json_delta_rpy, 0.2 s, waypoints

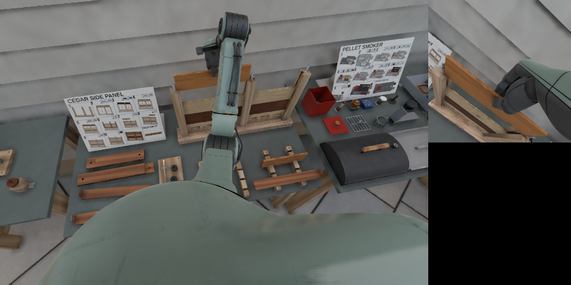R 692 -285 1125, -2 3 -100, 99 -11 -3, 4, tips 20 44 149, 27 67 151, 6 66 150, -16 63 146. Base. Head -24 60. Camera 91 -27 1688, 46 -20 -87, -40 -92 0

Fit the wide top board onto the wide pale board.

{"arm": {"position": {"x": -0.1, "y": -2.0, "z": -8.1}, "rotation": {"roll": 0.6, "pitch": -0.4, "yaw": 0.0}, "grip": 0.00, "thumb": {"thumb_x": -0.4, "thumb_y": 11.4, "thumb_z": -3.9}, "index": {"index_x": -0.2, "index_y": -9.5, "index_z": -3.5}, "middle": {"middle_x": -0.5, "middle_y": -0.2, "middle_z": -0.1}, "ring": {"ring_x": 0.3, "ring_y": -2.7, "ring_z": -0.7}}}
